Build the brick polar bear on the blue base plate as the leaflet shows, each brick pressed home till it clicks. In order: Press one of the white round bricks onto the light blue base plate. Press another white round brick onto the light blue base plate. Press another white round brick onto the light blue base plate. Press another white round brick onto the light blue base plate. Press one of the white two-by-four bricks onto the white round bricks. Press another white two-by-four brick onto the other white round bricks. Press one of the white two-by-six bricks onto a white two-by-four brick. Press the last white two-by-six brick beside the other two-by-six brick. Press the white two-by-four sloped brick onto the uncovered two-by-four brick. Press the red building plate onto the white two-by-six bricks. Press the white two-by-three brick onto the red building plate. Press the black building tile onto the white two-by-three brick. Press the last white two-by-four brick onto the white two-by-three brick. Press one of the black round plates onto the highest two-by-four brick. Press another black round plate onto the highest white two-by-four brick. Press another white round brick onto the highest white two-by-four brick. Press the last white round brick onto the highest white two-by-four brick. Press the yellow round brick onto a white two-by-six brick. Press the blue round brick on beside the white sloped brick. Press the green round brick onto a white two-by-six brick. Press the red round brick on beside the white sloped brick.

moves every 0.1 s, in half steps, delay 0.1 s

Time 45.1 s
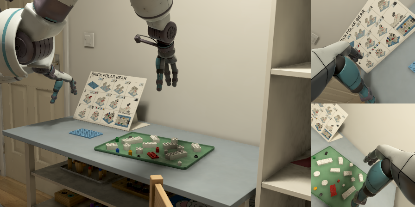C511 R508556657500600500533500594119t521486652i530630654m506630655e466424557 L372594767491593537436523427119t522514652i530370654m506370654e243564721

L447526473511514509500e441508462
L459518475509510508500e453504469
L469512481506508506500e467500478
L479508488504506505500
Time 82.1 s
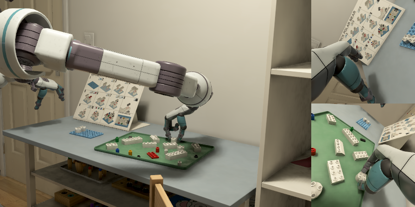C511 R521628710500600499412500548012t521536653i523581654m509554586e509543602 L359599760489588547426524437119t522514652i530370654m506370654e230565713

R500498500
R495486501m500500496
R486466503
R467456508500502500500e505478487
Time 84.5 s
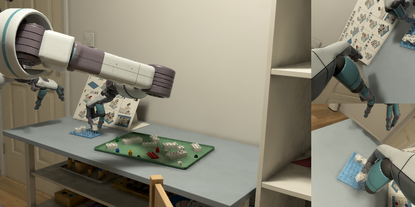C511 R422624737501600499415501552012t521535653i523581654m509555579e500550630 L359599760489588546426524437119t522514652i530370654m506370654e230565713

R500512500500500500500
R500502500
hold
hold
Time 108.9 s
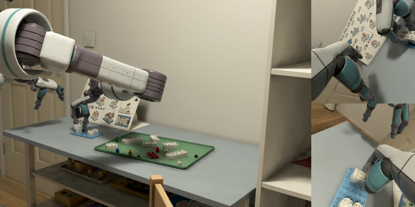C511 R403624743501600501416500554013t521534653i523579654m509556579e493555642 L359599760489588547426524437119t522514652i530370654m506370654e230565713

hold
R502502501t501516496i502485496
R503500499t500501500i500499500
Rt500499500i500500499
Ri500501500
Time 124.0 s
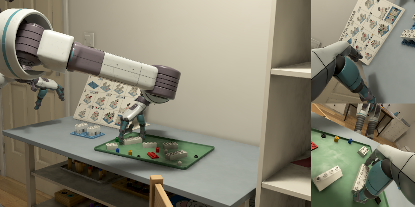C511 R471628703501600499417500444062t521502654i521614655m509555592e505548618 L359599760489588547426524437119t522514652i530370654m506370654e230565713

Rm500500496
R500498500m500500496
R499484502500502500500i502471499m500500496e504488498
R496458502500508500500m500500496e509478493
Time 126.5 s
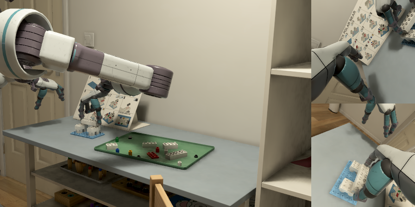C511 R416616739501600500414501551061t521502654i521612655m509556579e499550634 L359599760489588547426524437119t522514652i530370654m506370654e230565713

R502504501
R500504500
R500506500
hold
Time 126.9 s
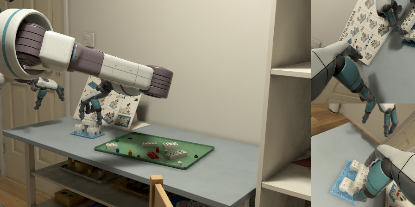C511 R416617739500600500414501551061t521502654i521612655m509556579e498550634 L359599760489588547426524437119t522514652i530370654m506370654e230565713

R500504500
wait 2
R500508500
R500518500
R501524498
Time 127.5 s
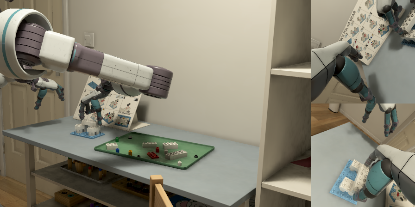C511 R416618739501600500414501551061t521502654i521612655m509556579e498551634 L359599760489588547426524437119t522514652i530370654m506370654e230565713

R501524498
R501524498
R500526500
hold
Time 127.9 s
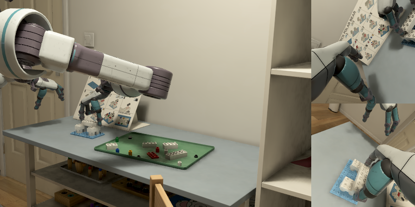C511 R416619739501600500414501551061t521502654i521612655m509556579e498551634 L359599760489588547426524437119t522514652i530370654m506370654e230565713

hold
hold
hold
R502502501t501515501i501486501
R503500499t500501500i500500501
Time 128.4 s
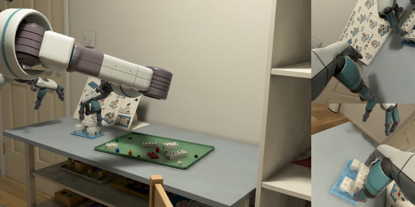C511 R416619739501600500414501551062t521502654i521612655m509556579e498551634 L359599760489588547426524437119t522514652i530370654m506370654e230565713

Rt500499500i500501500
Rt500499500
R498500499t500499500i500499500
R498496499t500499500i500499500
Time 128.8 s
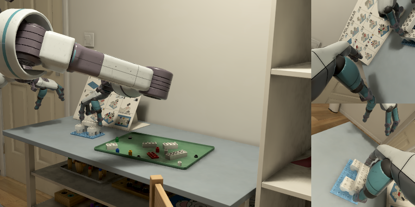C511 R417619739500600500414501551065t521500654i521614655m509556579e498551634 L359599760489588547426524437119t522514652i530370654m506370654e230565713

R501482498500496500500t500495500i500504500m500500501
R508464495500490500500t500492500i500509500m500499506
R526458480500480500500t500494500m500498509
R548464463498470499500t500499500i500503500m500498509
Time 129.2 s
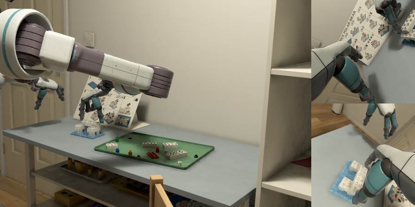C511 R419612737501600500410501544076t521492654i521623655m509554584e500549633 L359599760489588547426524437119t522514652i530370654m506370654e230565713

R570472446498466499500m500500507e523476458
R583478436497466501500m500501505e526474445
R590484433499470502500e525478438
R590490432497472501500e523480439
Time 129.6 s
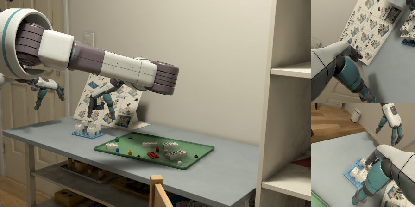C511 R436607724500600501402500520073t521494654i521620656m509554592e505544621 L359599760489588547426524437119t522514652i530370654m506370654e230565713

R589494430497474501500e520480440
R590494432498476499500m500500501e517480440
R591498431497478498500e514480441
R589500430496480500500e512480444
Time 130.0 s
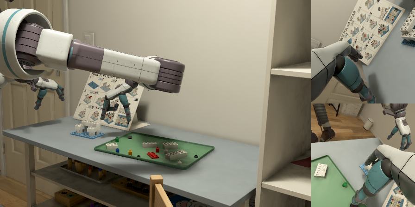C511 R455606709500600501400500502073t521494654i521620656m509554593e509539607 L359599760489588547426524437119t522514652i530370654m506370654e230565713

R591500431497480501500e512478442
R591502431498482499500
R591502431498482499500
R589504430497480498500
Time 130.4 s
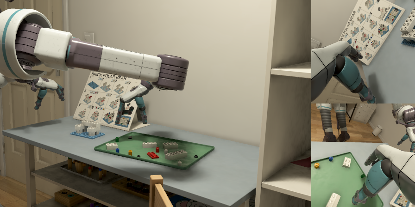C511 R475606694500600501401500488073t521494654i521620656m509554593e511535594 L359599760489588547426524437119t522514652i530370654m506370654e230565713

R589506430497478498500
R591506431498478499500e503478460
R591508431498478499500
R591512431498474499500
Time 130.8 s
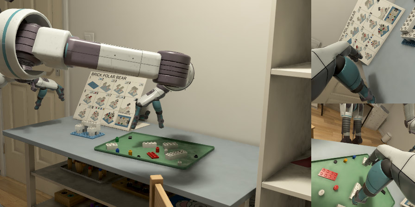C511 R494607679499600501404500472073t521494654i521620656m509554593e512531584 L359599760489588547426524437119t522514652i530370654m506370654e230565713

R589518430497472498500
R587522433498472496500
R577528441498470496500
R565532450497470498500
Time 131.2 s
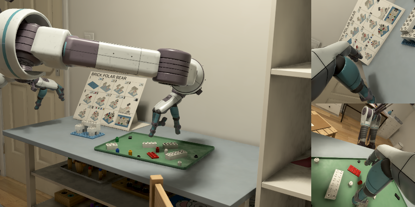C511 R512611665500600500412500452073t521494654i521620656m509554593e512530579 L359599760489588547426524437119t522514652i530370654m506370654e230565713

R547536465497474498500
R530536478499478497500
R514532488499484497500e500502507
R506526494e501502510
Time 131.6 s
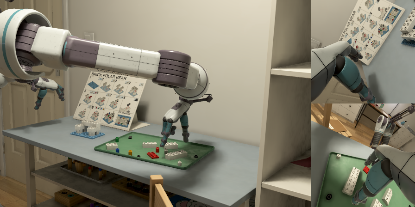C511 R519618659500600500422499438073t521494654i521620656m509554593e512531580 L359599760489588547426524437119t522514652i530370654m506370654e230565713

R502516501498496499500
R500506500498498499500
hold
hold
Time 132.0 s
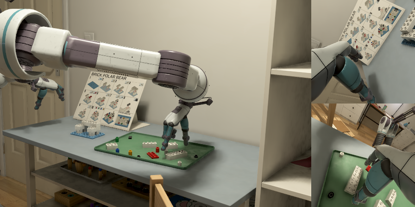C511 R520620659500600499423499437073t521494654i521620656m509554593e512532581 L359599760489588547426524437119t522514652i530370654m506370654e230565713

R505504491
R509508485
R508516486
R504524493
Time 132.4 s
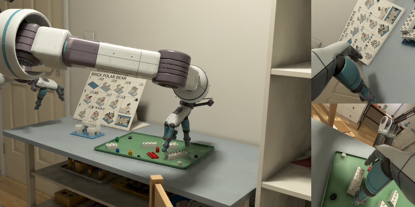C511 R521622657500600499422499437073t521494654i521620656m509554593e512531579 L359599760489588547426524437119t522514652i530370654m506370654e230565713

R503526499
R502522501
R500518500
R498514499
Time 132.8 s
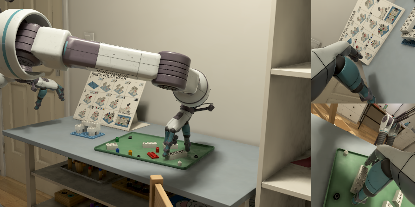C511 R521627657500600499423499437073t521494654i521620656m509554593e511533581 L359599760489588546426524437119t522514652i530370654m506370654e230565713

R500508500
hold
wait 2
Rt500502499i500501499
Rt500503499i500499499
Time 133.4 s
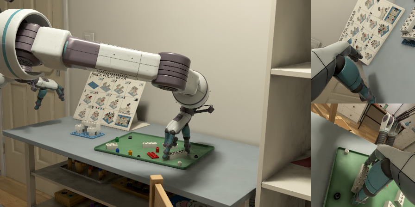C511 R521628657500600499423500437073t521494654i521620656m509554593e511534581 L359599760489588547426524437119t522514652i530370654m506370654e230565713

Rt500503500i500500499
Rt500505500i500502498
Rt500506500i500504498
Rt500504500
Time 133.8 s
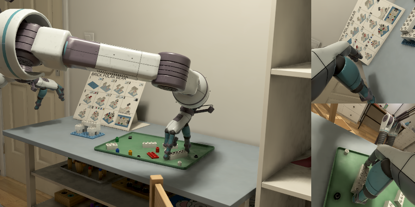C511 R521628657500600499422500437067t521498653i521616656m509554593e511534581 L359599760489588547426524437119t522514652i530370654m506370654e230565713

Rt500504500i500499499
Rt500505500i500496500
Ri500496500
Ri500495501
Rt501515501i501484502m500500497
Rt501526499i502473501m500499496
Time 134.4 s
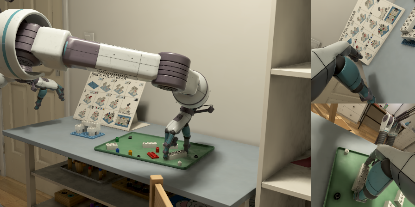C511 R521628657500600499422500437061t521504653i521616655m509554593e511534581 L359599760489588547426524437119t522514652i530370654m506370654e230565713

Rt501530499i502471500
R500498500t501530498i502471499m500500496
R497486501500502500500m500500496
R495464501500508500500i502471500m500500496
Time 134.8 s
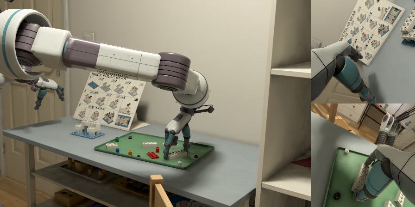C511 R521628657500600499422499437059t521505653i521614655m509554588e511533580 L359599760489588547426524437119t522514652i530370654m506370654e230565713

R482448510500516500500m500500496
R464440525500524500500
R444444539502528501500m500500496
R429452548502530501500
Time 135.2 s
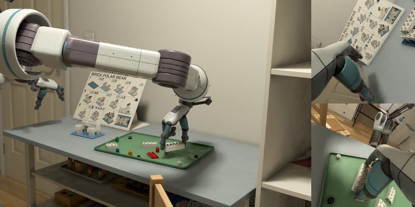C511 R516616661501600499414500449059t521506653i521615655m509554583e512530578 L359599760489588547426524437119t522514652i530370654m506370654e230565713

R418464555501530503500m500501497e501496510
R413474560501528503500e502498520
R413482560501526503500
R413486560501524503500m500501499
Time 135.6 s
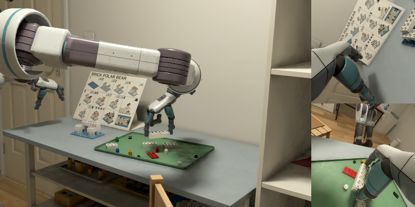C511 R498609673501600499405501468059t521506653i521615655m509555580e512530581 L359599760489588546426524437119t522514652i530370654m506370654e230565713

R412490561502522501500
R410494560502520501500
R410496560501518503500e499514541
R412498561501518503500e498514543
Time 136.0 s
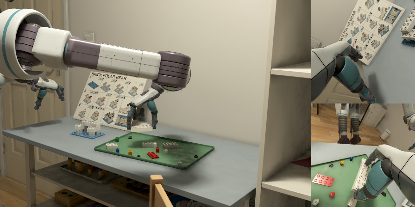C511 R481607684501600499402501482060t521506653i521615655m509556579e512533586 L359599760489588547426524437119t522514652i530370654m506370654e230565713

R409500562503518502500e496518546
R409502562503518502500e494520548
R410500560502518501500
R410500560502520501500
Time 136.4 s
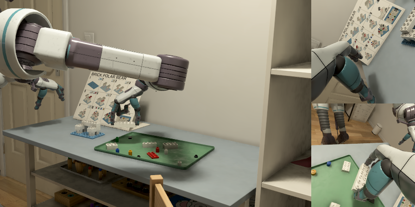C511 R459607699501600499400501498060t521506653i521615655m509556579e510538600 L359599760489588547426524437119t522514652i530370654m506370654e230565713

R409502562502520501500
R411504563502522501500e487520557
R409504562503522502500e486516559
R410504560503524502500e484518558
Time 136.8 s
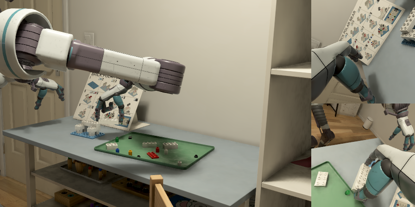C511 R440607712501600498401501514060t521506653i521615655m509556579e507542614 L359599760489588547426524437119t522514652i530370654m506370654e230565713

R411508559502526501500e481520559
R412510561503530499500e478520559
R420512555504530500500e478518552
R434516544503530502500e482516538
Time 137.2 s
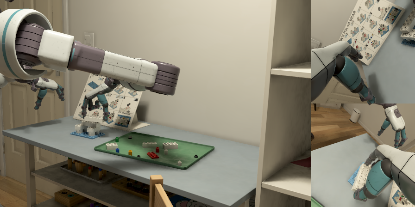C511 R420609725501600498406502534060t521506653i521615655m509556579e503546627 L359599760489588547426524437119t522514652i530370654m506370654e230565713

R454518530503526502500
R475522515503520499500
R491526507503512499500
R498530503
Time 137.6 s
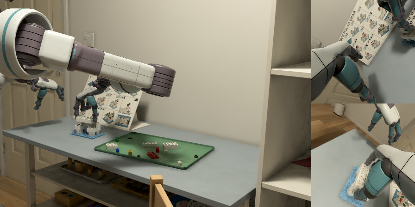C511 R412613731501600499413501549060t521506653i521615655m509556579e500549630 L359599760489588547426524437119t522514652i530370654m506370654e230565713

R499524502
hold
R500502500
hold
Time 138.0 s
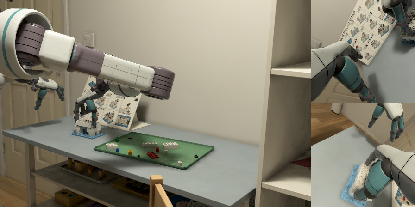C511 R412617731501600500413501550060t521506653i521615655m509556579e500550630 L359599760489588546426524437119t522514652i530370654m506370654e230565713

hold
R506500501499500502500
R510500503
R507502504
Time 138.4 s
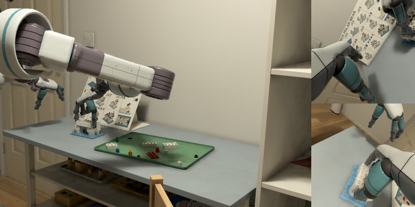C511 R413617731500600499414500550060t521506653i521615655m509556579e500550629 L359599760489588547426524437119t522514652i530370654m506370654e230565713

R503502502
R500502500
R500502500
R500504500
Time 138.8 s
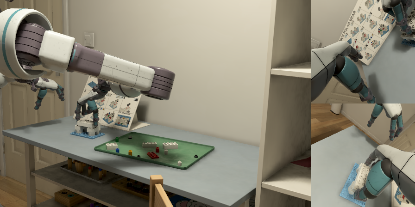C511 R413617732500600499413500550060t521506653i521615655m509556579e500551629 L359599760489588547426524437119t522514652i530370654m506370654e230565713

R500506500
hold
hold
R500508500
R500516500
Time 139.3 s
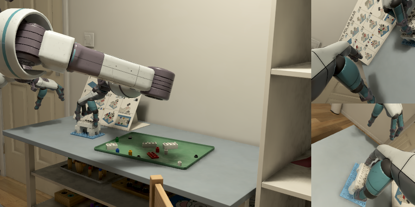C511 R413618732500600499414500550060t521506653i521615655m509556579e500551629 L359599760489588547426524437119t522514652i530370654m506370654e230565713

R500522500
R500526500497500501500
R500524500
R500524500
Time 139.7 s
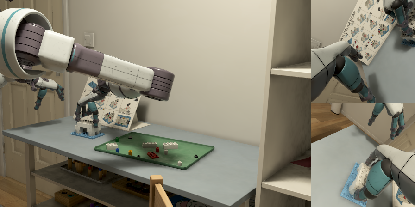C511 R413619732500600499414500550060t521506653i521615655m509556579e500552630 L359599760489588547426524437119t522514652i530370654m506370654e230565713

R501526498
R501524498
hold
hold
R502502501t501515500i501485501
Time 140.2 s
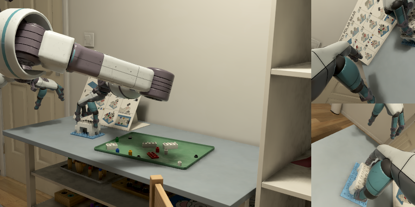C511 R413619732500600499414500550060t521505653i521615655m509556579e500552630 L359599760489588547426524437119t522514652i530370654m506370654e230565713

R500502500t499500500i500499500
R500504500t500499500i500501500
hold
Rt501500500i500501500
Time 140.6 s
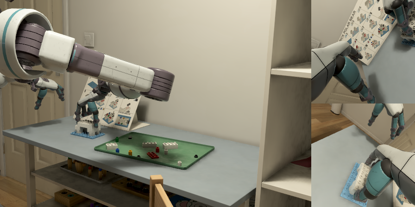C511 R413619732500600498414500550063t521503653i521617654m509556579e500552630 L359599760489588546426524437119t522514652i530370654m506370654e230565713

R500498500t500499500
R500488500t500495500i500504500m500500501
R500476500t500489500i500506500m500499506
R500470500t501492500i501506500m500498509
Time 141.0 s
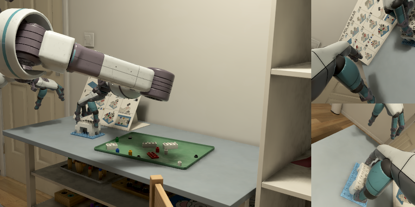C511 R413617732500600498414501550068t521500653i520620654m509556580e500551630 L359599760489588547426524437119t522514652i530370654m506370654e230565713

R498472499t501497500i501501500m500498509
R500484500m500500507
Ri500497500m500501505
R502500501
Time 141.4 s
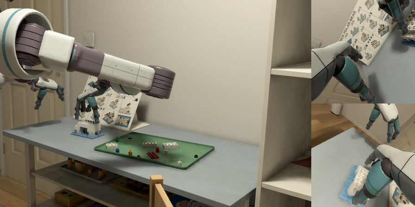C511 R413613731500600498414501550073t521495653i521622654m509554590e500550630 L359599760489588547426524437119t522514652i530370654m506370654e230565713

hold
R501496498t500502500i500498500
R507482497500496500500t500506500i500495500
R516468493500490500500t500509500i500492500
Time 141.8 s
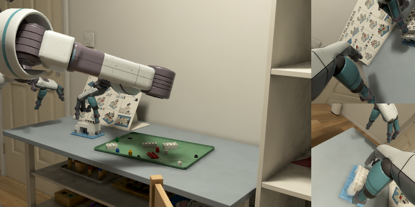C511 R413612731500600498413501550071t522496653i521620655m509555592e501549629 L359599760489588547426524437119t522514652i530370654m506370654e230565713

R537464480500482500500t500510500i500490500
R562470467500478500500t500501500i500499500e520474463
R580478460500478500500t500508501i501492501m500500499e523472451
R591486454500478500500t500501500i500498500m500500501e521478445
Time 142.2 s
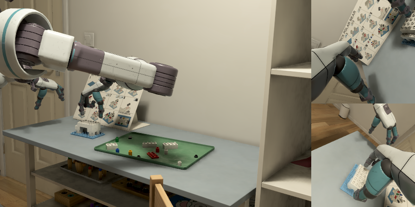C511 R424605726500600499407500538059t522504653i521612655m509555592e505544622 L359599760489588546426524437119t522514652i530370654m506370654e230565713

R592492452498480499500t500504500i500496500e520482444
R592496452497482501500t500502499i500498499e516482447
R592498455497484501500t500506500i500493500m500500499e514484445
R593500453498484499500t500517499i501482499m500499496e512482449
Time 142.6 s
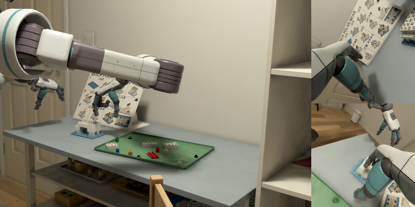C511 R444602716500600500403500524051t522509653i522606654m509555593e509540609 L359599760489588547426524437119t522514652i530370654m506370654e230565713

R593504453498484499500t500502500i500499500m499500500e510484452
R593504453498486499500t500496500i500506500m500500501e508484456
R593510453498484499500m500500502e507486462
R592514455498482499500
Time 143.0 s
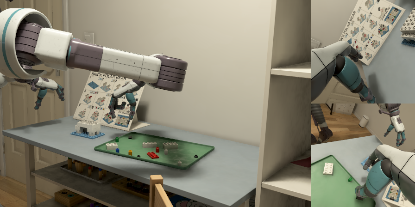C511 R464603706500600500401500512046t522513653i522604655m509554592e511536598 L359599760489588546426524437119t522514652i530370654m506370654e230565713

R590520456498482499500
R584528457498480499500
R574538463497480498500
R558546470498482496500
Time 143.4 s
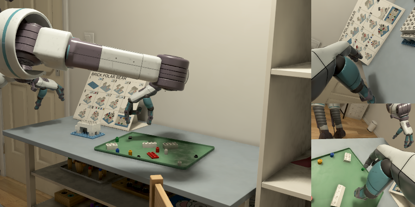C511 R483608697499600500400499498050t522510653i522606655m509554593e511536593 L359599760489588547426524437119t522514652i530370654m506370654e230565713

R539548482499484497500e499506506
R522546490498486499500
R509538496498492499500
R504530498499496497500
